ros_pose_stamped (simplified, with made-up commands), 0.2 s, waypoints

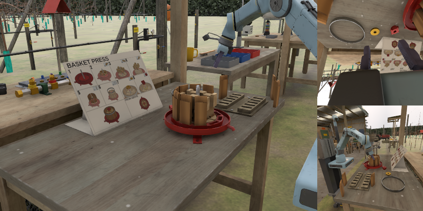R 658 -311 1013, 33 15 -93, -42 91 0, 58. Base. Camera 93 908 1256, 56 -76 -32, -81 -59 -1
pose: {position: {x: 0.6577, y: -0.3109, z: 1.0131}, orientation: {x: -0.210, y: 0.960, z: 0.038, w: 0.181}}
gripper: {position: 0.0581}
base: {forward: 0.0000, left: 0.0000, turn_left: 0.000}

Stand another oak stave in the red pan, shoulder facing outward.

pose: {position: {x: 0.6589, y: -0.3594, z: 1.0124}, orientation: {x: -0.070, y: 0.978, z: 0.011, w: 0.196}}
base: {forward: 0.0000, left: 0.0001, turn_left: 0.000}
